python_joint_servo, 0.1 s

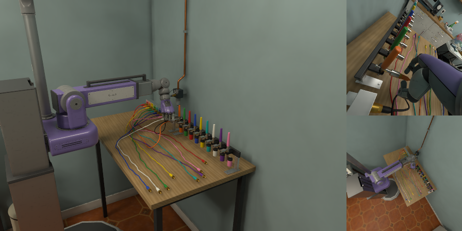R joints -6 88 76 -28 -97 110, 602 -25 104, 6 12 -99, -24 -96 -13, 4, tips 14 30 105, 18 65 105, 7 34 73, -8 29 68, -17 30 59. Torso joints 693. Base. Camera -190 -1332 742, 49 79 -36, 85 -53 0
arm.servo_j([-0.108, 1.542, 0.076, -0.487, -1.696, 1.915])
arm.gripper.move(0.004)
arm.move_thumb(0.014, 0.030, 0.105)
arm.move_index(0.018, 0.065, 0.105)
arm.move_middle(0.007, 0.034, 0.073)
arm.move_ring(-0.008, 0.029, 0.068)
arm.move_little(-0.017, 0.030, 0.059)
torso.move(0.693)
base.move(0.000, 0.000, 0.000)

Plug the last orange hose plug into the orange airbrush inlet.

arm.servo_j([-0.080, 1.584, 0.062, -0.491, -1.734, 1.893])
arm.gripper.move(0.007)
arm.move_thumb(0.017, 0.029, 0.104)
arm.move_index(0.017, 0.066, 0.105)
arm.move_middle(0.007, 0.035, 0.084)
arm.move_ring(-0.008, 0.031, 0.075)
arm.move_little(-0.018, 0.031, 0.065)
